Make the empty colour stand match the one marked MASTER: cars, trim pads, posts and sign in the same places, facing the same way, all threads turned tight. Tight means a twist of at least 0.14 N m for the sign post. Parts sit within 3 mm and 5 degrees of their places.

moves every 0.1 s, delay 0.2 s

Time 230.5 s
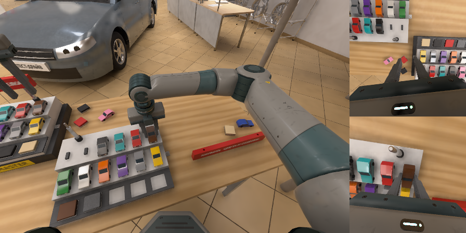C548 R472629340499600506596499528037e558562341 L368575345500600500411500455042e338542274 E500548

R501502497500499500500
R503502497
R503502496500499500500
R503503497
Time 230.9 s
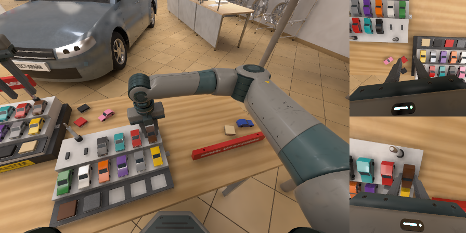C548 R472629340499600506596499528037e557562341 L368575345500600500411500455042e338542273 E500548

R504503497
R506502497
hold
R507503496
hold
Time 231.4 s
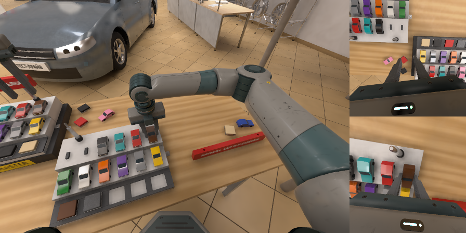C548 R472629340498600506596500529037e558562341 L368575345500600500411500455042e338542274 E500548

R505503497500501499500
R504503498
R502503499500502499500
R500502501
R499503502
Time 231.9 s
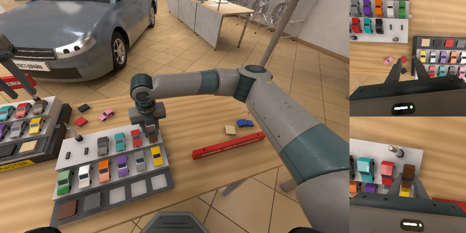C548 R473629340498600506596500528037e559562341 L369575345500600500411500455042e338542274 E500548

R498502502500500499500
R498502503501499499500
R498502502501498499500
R498502502501498500500
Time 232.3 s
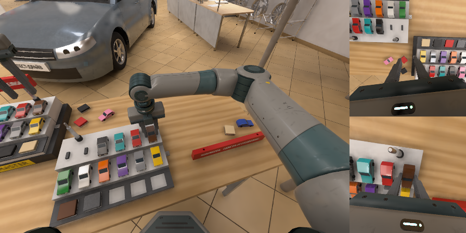C548 R472629341499600505596500527037e557562341 L368575345500600500411500455042e338542274 E500548

R499502501
hold
R500501500
R501500499
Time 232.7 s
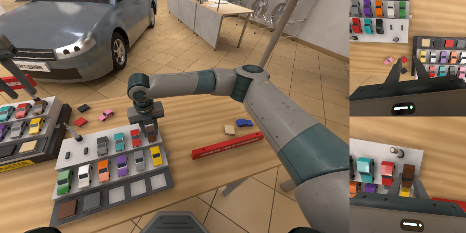C548 R471629341500600505596499529037e556562342 L368575345500600500411500455042e338542274 E500548

R502499498501501500500
R503499497
R503499497501502500500
hold
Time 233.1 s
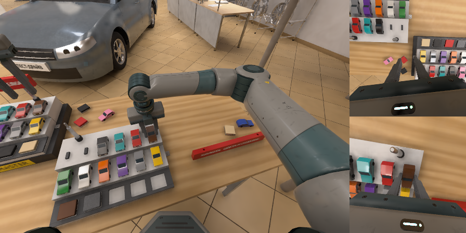C548 R472629341499600505596499529037e557562341 L368575345500600499411500455042e338542274 E500548

hold
R502500498
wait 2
R501498499500500500500
R502498498
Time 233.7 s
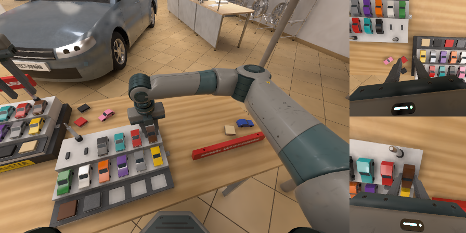C548 R472629340499600506596499527037e558562341 L368575345500600500411500455042e338542274 E500548

R502497498
hold
R503498498499499499500
R503501498
R502503498
R502505498
hold
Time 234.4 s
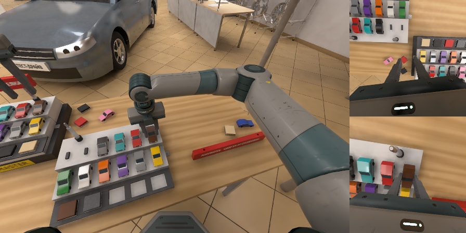C548 R472629340499600506596499528037e558562341 L369575345500600500411500455042e338542273 E500548

hold
hold
R501499499500500500515
hold
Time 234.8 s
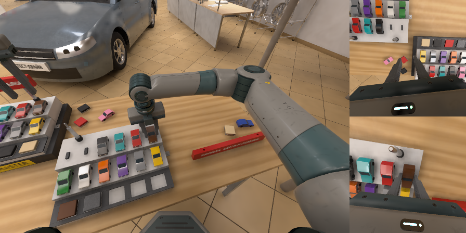C548 R472629340499600505596500528037e558562341 L368575345500600500411500455042e338542274 E500548

hold
hold
hold
hold
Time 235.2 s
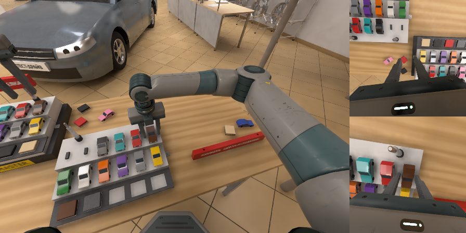C548 R472629340499600505596500528052e558562341 L368575345500600500411500455042e338542274 E500548

R501489499497500499500
R502478498495500499500
R505464498495499499500
R511457499497497499532
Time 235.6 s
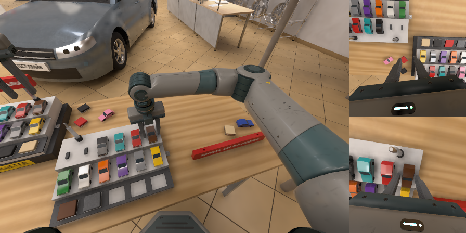C548 R472628340499600504596499528052e558562341 L368575345500600500411500455042e338542274 E500548

R526464503499491500500
R543476507499486500500
R563493510500479500500
R578503513500475500500
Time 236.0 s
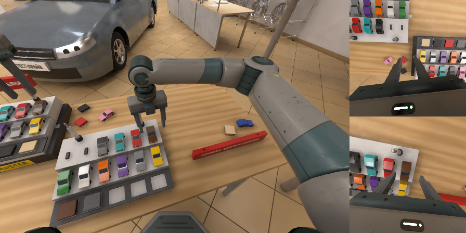C548 R476617341500600501594500533084e560556342 L368575345500600500411500455042e338542274 E500548

R587510514500471500500e583506484
R590512515500470499500e583505479
R591513514500470499500e582505473
R591513514500470499500e579505468
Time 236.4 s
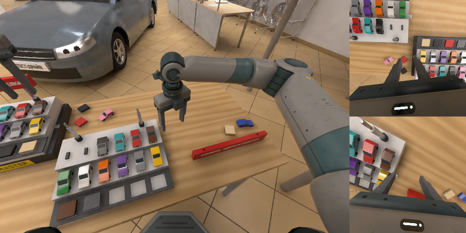C548 R500617345499600501582500558084e581556339 L368575345500600500411500455042e338542274 E500548

R591513515500470499500e577505463
R592513515500469499500e573504459
R592513515500469499500e568504456
R590513515500470500500e564503453
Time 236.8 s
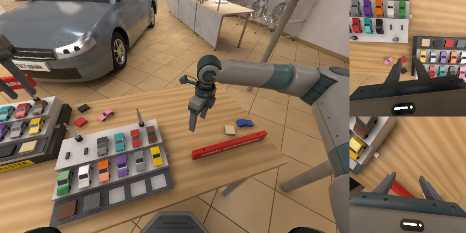C548 R528622350500600500559500581084e608557329 L368575345500600500411500455042e338542274 E500548

R586513514500471500500e555501455
R579514513500474499500
R564514510500479499500
R547513507501484499500
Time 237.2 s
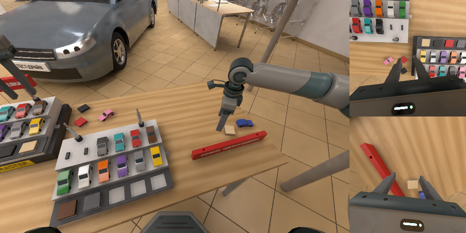C548 R556626354499600500529500596084e628558314 L368575345500600500411500455042e337542274 E500548

R529509504
hold
R505501500500498500500
hold
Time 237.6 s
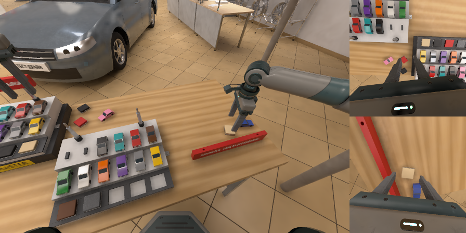C548 R570630357500600500513500599084e637559305 L368575345500600500411500455042e337542274 E500548

hold
hold
R501507499
R501515499
R501528499
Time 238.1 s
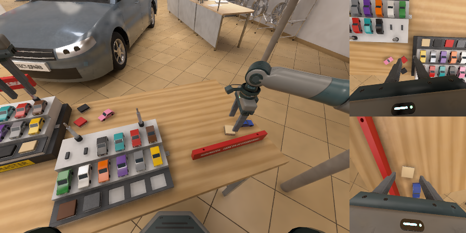C548 R571630357500600500512500599084e638559304 L368575345500600500411500455042e337542274 E500548

R501537499
R501537499
R501532499
R500520499
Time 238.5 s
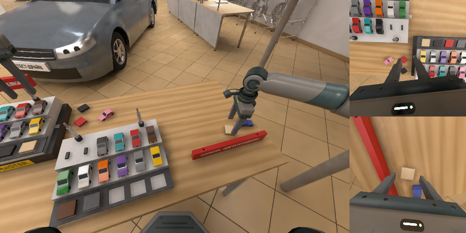C548 R571637357500600500512500599084e638563304 L368575345500600500411500455042e337542274 E500548

hold
hold
hold
hold
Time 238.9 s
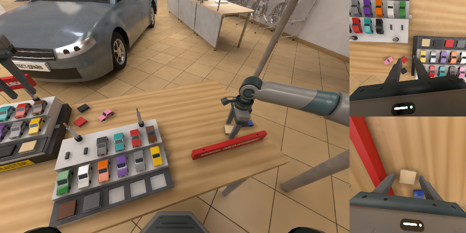C548 R571645357500600500512500599084e637567304 L368575345500600500411500455042e337542274 E500548

R501499499500500500460
R501499499500500500460
R501499499500500500460
hold
R501499499500500500460
R501499499501500500460
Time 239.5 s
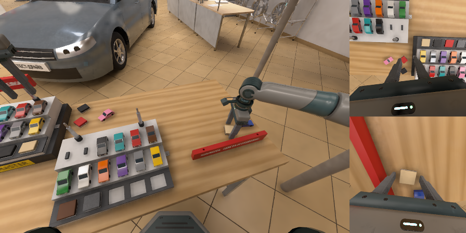C548 R571646357500600500512500599080e637567304 L368575345500600500411500455042e337542274 E500548

R500499499501500500490
R500499499500500500490
R500499499500500500490
hold
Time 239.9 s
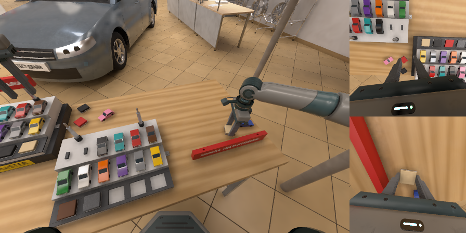C548 R571646357500600500512500599055e637567304 L368575345500600500411500455042e337542274 E500548

hold
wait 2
R498491499
R494482497500502500500
R481471492500506500500
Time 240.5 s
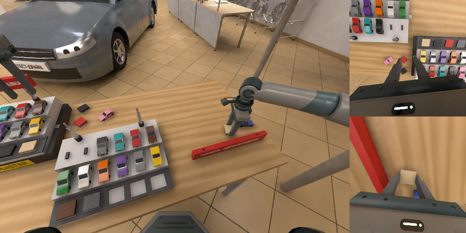C548 R571646357500600500512500599055e637567304 L368575345500600500411500455042e337542274 E500548

R466464486500511500500e485486518
R450462477500516500500e478485525
R439463469500520500500
R433468461499523500500
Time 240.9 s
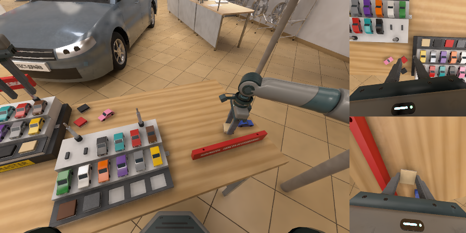C548 R566639355500600501517499599055e636564306 L368575345500600500411500455042e337542274 E500548

R432472454499525500500
R433479449499526501500
R434485444499526501500
R435490442499526501500
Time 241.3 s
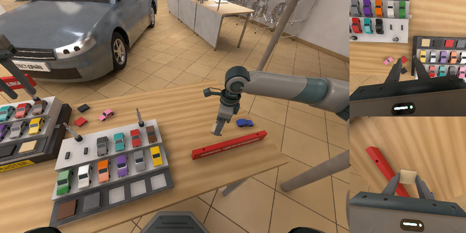C548 R546628345501600501540499592055e626561316 L368575345500600499411500455042e338542274 E500548

R435491441499526500500
R435492441499527500500
R435492441500527501500
R434492442500527501500e413500529
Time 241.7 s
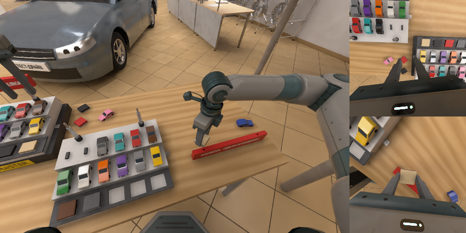C548 R525624328500600501564499577055e609561328 L368575345500600500411500455042e338542274 E500548

R434492443500527501500
R434492445499526501500
R437495448499525501500
R446504457499521501500
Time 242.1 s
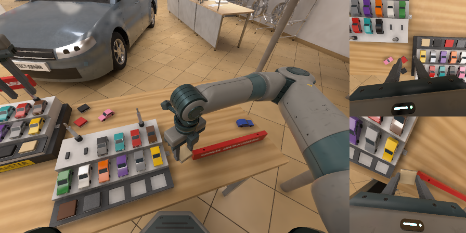C548 R504622310501600501583499555055e582562338 L368575345500600500411500455042e338542274 E500548

R459516466500516501500
R474533478500511501500
R486545487
R495546494
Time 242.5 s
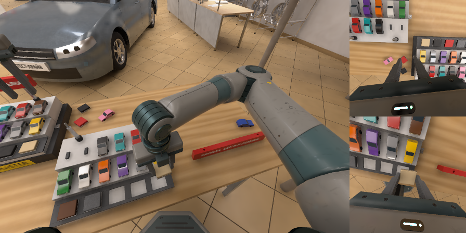C548 R486622296501600500594499534055e556563341 L368575345500600500411500455042e338542274 E500548

R499539497
R500524499
R501512499
R501504499500500500500
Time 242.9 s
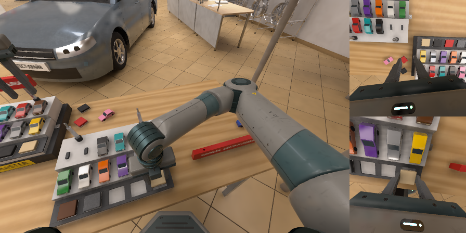C548 R482636293500600500596500529055e552573339 L369575345500600500411500455042e338542274 E500548

hold
hold
hold
hold
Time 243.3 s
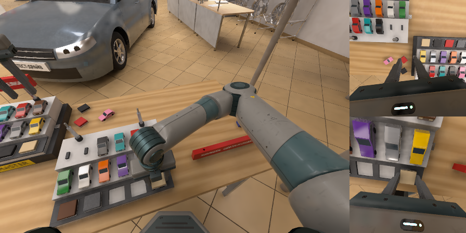C548 R482639293500600500596500528055e553576339 L368575345500600500411500455042e338542274 E500548

R501500499
R501501499
R501503499
R501505499
R501506499
R501506499
hold
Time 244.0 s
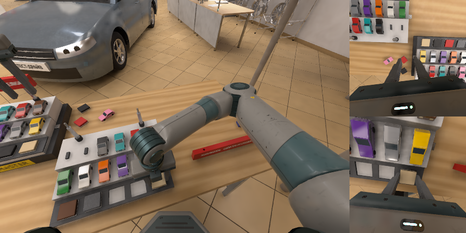C548 R482640293500600500596500528055e553576339 L368575345500600500411500455042e338542274 E500548

hold
hold
R501499499500500500510
R501499499500500500509
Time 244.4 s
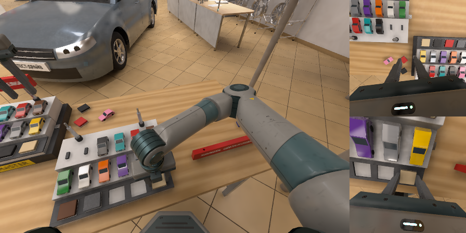C548 R482642293500600500596500529055e553577338 L368575345500600500411500455042e338542274 E500548

hold
hold
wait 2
R501491499 L504504502500495500528
R503480500 L507510507500489500500
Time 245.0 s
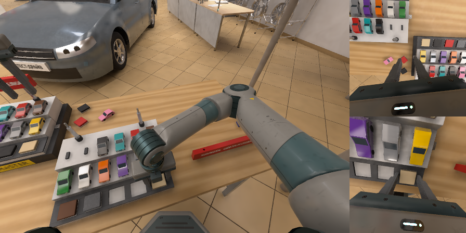C548 R482642293500600500596500528064e553577338 L368575345500600500411500455042e338542274 E500548

R509467504 L513521514500479500500
R519460510 L518530520500470500500
R536461520 L523539526500461500500
R553466529 L526545530500456501500
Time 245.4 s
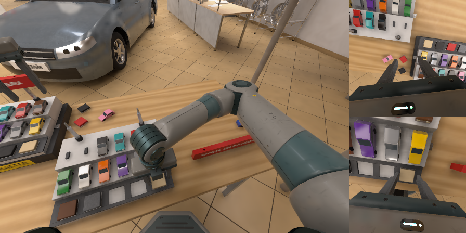C548 R483636294500600500596500528064e554574339 L371579348500600499418500443070e339542275 E500548

R567472534 L528548533501452501500
R575476534 L529549533501451501500e514512529
R578477532 L529550533501450500500
R580478529 L528550533501450500500
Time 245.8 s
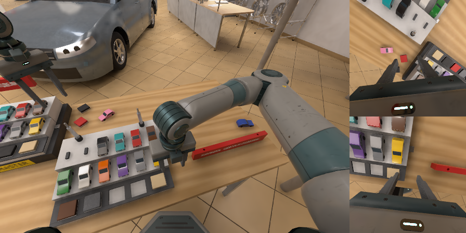C548 R499625303500600500596500529064e571565340 L378593358500600499453499411070e342546283 E500548

R581478527 L528550533501450500500
R582478525 L528550534501450500500
R583478523 L528550534501450500500
R583478521 L528550533501451500500e526520535
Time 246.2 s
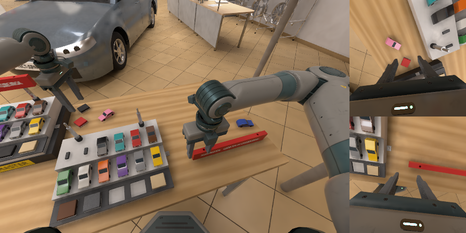C548 R524618312499600500596501529064e603558331 L387610368500600499506499400070e347550292 E500548

R584478520 L526547531501453500500
R583478520 L524542528501458501500
R584478521 L519534523501466501500
R583477521 L514525516501475500500
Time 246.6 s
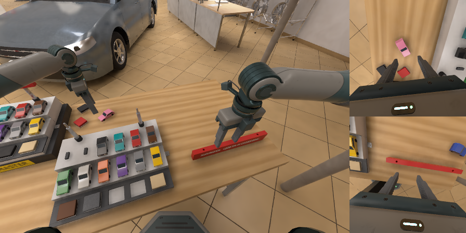C548 R550611319500600500596500529064e631553312 L395625379500600499556499417070e354557303 E500548

R583478521 L508515509501485500500
R583477522 L504507504501492500500
R582478522e527491447
R582478524
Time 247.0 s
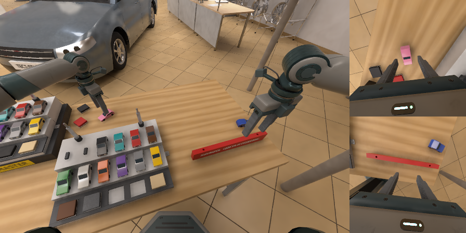C548 R576605326499600500596501529064e649551290 L399633384500600499576500435070e359561309 E500548

R582478525
R581478525
R577479524
R570481522
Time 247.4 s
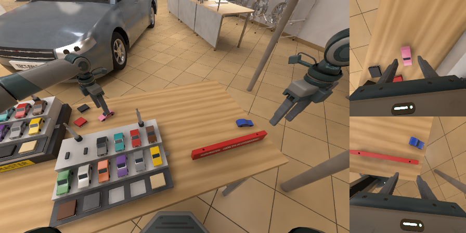C548 R602598334499600499596501529064e657548273 L399634385500600500577500437070e360562309 E500548

R556485518
R541489514
R524493509
hold
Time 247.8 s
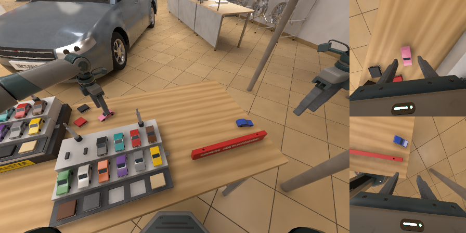C548 R623592340499600500596501529064e659548267 L399634385500600500577500437070e360562309 E500548

hold
hold
hold
hold
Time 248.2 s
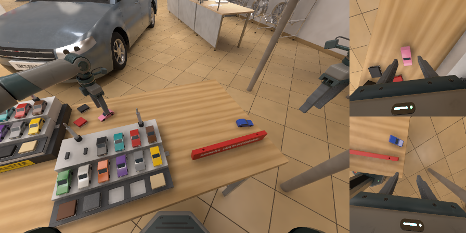C548 R628591342500600500596500529064e659548266 L399634385500600500577500437070e360562309 E500548

hold
L499499499
R498499499
hold
L499499499
hold
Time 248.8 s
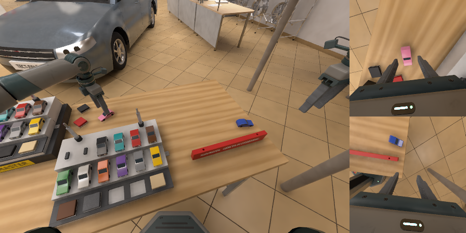C548 R628591342500600500596500528064e659547267 L399634385500600500577500437070e360562309 E500548

hold
L499505500
L498512500
L498523500
L498530500
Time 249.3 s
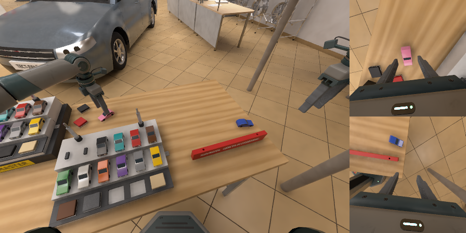C548 R627591342500600500596500528064e659548267 L399634385500600500577500437070e359562309 E500548

L499530499
L500525499
L500516499
hold
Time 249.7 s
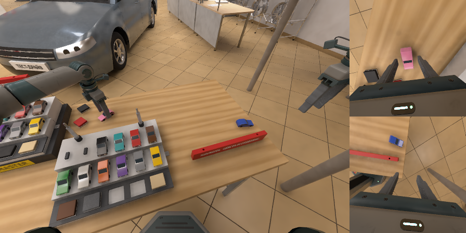C548 R627591342500600500596500528064e659548267 L399643385500600500577500437070e360566309 E500548

hold
hold
hold
L499499499500501500460
